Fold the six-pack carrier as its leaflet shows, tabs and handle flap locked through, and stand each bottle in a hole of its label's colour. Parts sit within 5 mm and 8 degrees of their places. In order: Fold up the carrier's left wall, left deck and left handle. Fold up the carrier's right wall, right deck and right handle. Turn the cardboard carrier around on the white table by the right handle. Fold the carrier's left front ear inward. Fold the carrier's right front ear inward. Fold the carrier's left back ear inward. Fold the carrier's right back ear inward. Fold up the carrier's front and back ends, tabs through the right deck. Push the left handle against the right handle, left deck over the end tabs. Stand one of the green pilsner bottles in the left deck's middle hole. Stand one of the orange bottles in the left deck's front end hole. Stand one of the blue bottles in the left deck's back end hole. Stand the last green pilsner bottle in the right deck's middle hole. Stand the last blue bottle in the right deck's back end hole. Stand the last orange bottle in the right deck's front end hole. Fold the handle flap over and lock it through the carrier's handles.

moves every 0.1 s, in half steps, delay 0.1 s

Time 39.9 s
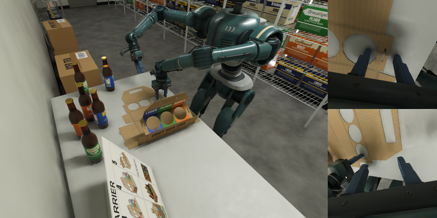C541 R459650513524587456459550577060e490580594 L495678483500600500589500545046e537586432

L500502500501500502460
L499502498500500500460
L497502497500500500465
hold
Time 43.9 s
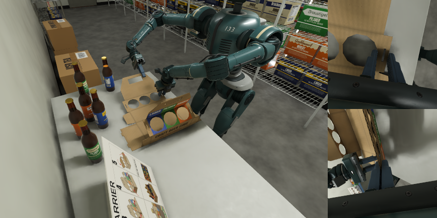C541 R466650500539562432469579553001e488588591 L495670482482592535589500546022e547586410

hold
L500502500500502500519
hold
L500500500500500500500
hold
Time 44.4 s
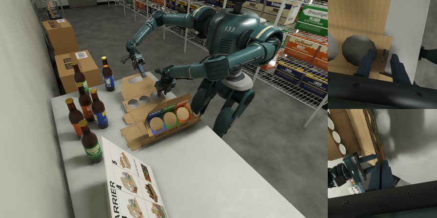C541 R466650500539562432469579553001e488588591 L495670482482592535589500545039e547586410

hold
hold
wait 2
L507486491499494498503
L519458472499486498500
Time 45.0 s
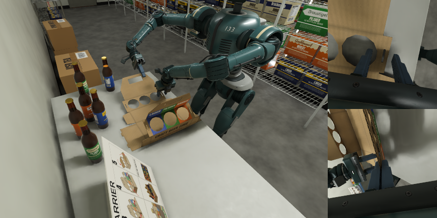C541 R466650500540561432469579553001e488588591 L496670482482592535589500546041e547586410

L532454458497472499510
L542480456496454495500
L547502456495442493511
L548508455495440493500
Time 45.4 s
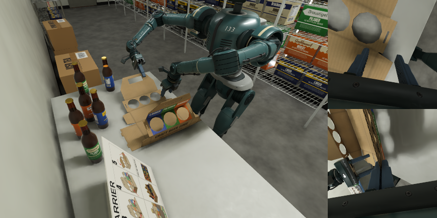C541 R466650500539561432469579553001e488588591 L503663473476593526573500568058e552576403

L550510455496440495511
L550510455497438497500
L550510455497438499511e525512472
L550510455498438501500e524516475
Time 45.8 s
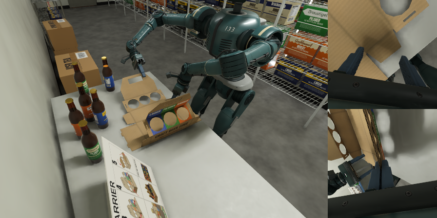C541 R466650500540561432469579553001e488588591 L514665463469594510535501594078e557575398

L550508455500438504511e528526473
L550508453499438507500e527530476
Re500498500 L550510453499438507511e526532478
L550510455499438509500e527536477
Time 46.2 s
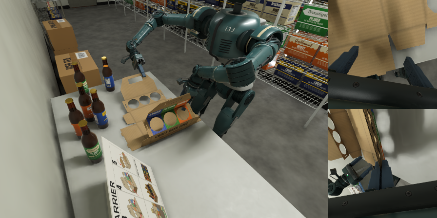C541 R466650500539561432469579553001e488588592 L525667453464593494488502599098e563580392

L546520459499446509506e524544485
L535540470499460507500e515550494
L523548482499476503500e506542499
L508538492498490501500e498528505
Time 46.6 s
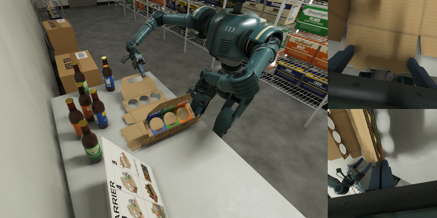C541 R466650500539561432469579553001e488588591 L534673445463591481454500589108e568590389

L501522497
hold
hold
R507472486508500503500 L501514497
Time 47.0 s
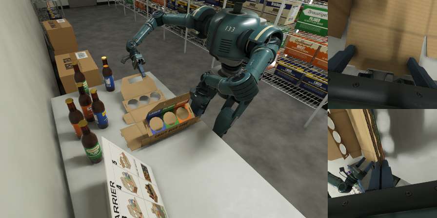C541 R466650500539561432469579553001e488588591 L534675445462590479452500588108e568593389

R515442470517500508500
R518430462517500510500 L501516497
R521434458517500510500
R525438452517500510500e485456469 L502516499501500497500
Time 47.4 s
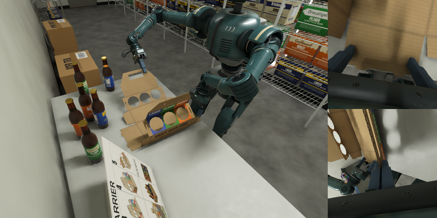C541 R469638495535571439464571561001e487582591 L534675445462590479452500587108e568593389

R528442449517500508500e484452463
R532448443517500508500
R535454439517500508500
R536460437515500509500
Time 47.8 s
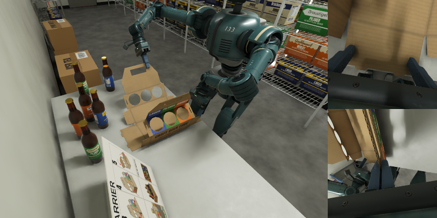C541 R474625484529582450459558571001e484572583 L534675445462590479451500587108e568594389

R538464436514500507500
R540470431513500505500
R541478428510500504500
R544484425508500503500
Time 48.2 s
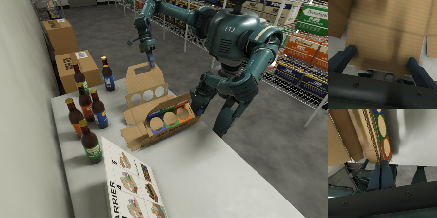C541 R482617471523589460455546577001e481562569 L534675445462590479451500587108e568594389

R542490426505500502500e500470419
R544500425504500500500e504476418
R543510423504500500500
R540522426505500502500
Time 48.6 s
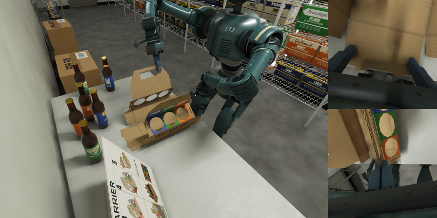C541 R491615456520592465454540579001e481555551 L534675445462590479451500587108e568594389

R539528429505500502500
R537538434
R532546438497500497500
R525554452485500491500
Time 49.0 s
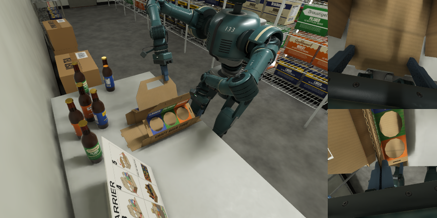C541 R500621441518593468453537580001e484554533 L534675445462590479451500587108e568594389

R516560467475500482500
R511566476470500480500
R510568478470502480500
R510572478470502480500
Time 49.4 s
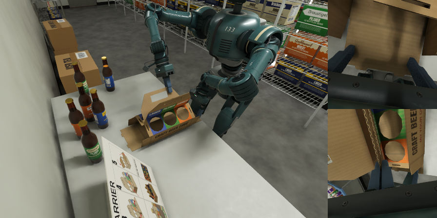C541 R504634434528583451458556571001e480566532 L534675445462590479451500587108e568594389

R508570479473500483500
R503546488485500489500
hold
hold
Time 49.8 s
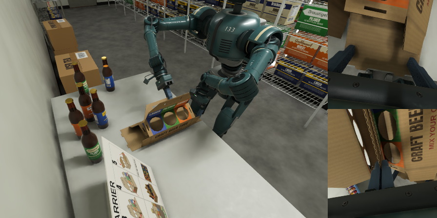C541 R506645431536570438464571560001e478584535 L534675445462590479451500587108e568594389

hold
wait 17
R496504502505500502500
R496496502516500506500
R496490502528500514500
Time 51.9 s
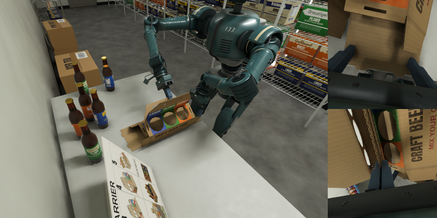C541 R506645431535571439464570561001e478584535 L534675445462590479451500587108e568594389

R495488504534500518500
R493492505533500516500
R494496507531500517500
R492498508534500518500e530450448
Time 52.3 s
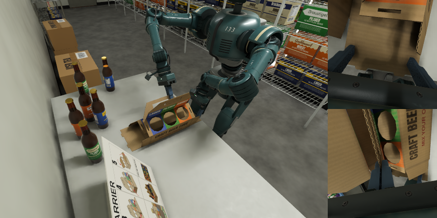C541 R506642431525586456456551574001e481571526 L534675445462590479451500587108e568594389

R492502508534500518500
R492506508534500518500
R492510508534500518500
R492514508534500518500
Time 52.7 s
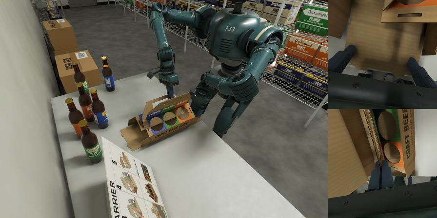C541 R505641432513597477451526583001e488562515 L534675445462590479451500587108e568594389

R492516508532500519500
R492516508529500516500
R493512505517500510500
hold
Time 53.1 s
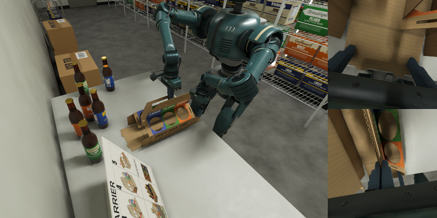C541 R504642433501600498449502586001e496560504 L534675445462590479451500587108e568594389

hold
hold
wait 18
R497500499499502498500
R496472500488502492500
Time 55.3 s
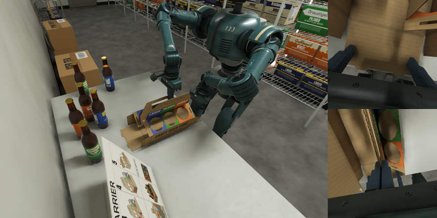C541 R504643434500600500449500586001e497560503 L534675445462590479451500587108e568594389

R494438502477500486500
R488426514474500485500
R482428525477500486500
R475434534479502487500
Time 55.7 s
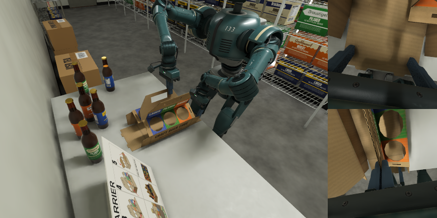C541 R503632435508599486450516585001e491556514 L534675445462590479451500587108e568593389

R475444539482502488500
R482468525488500492500
R492490508
hold
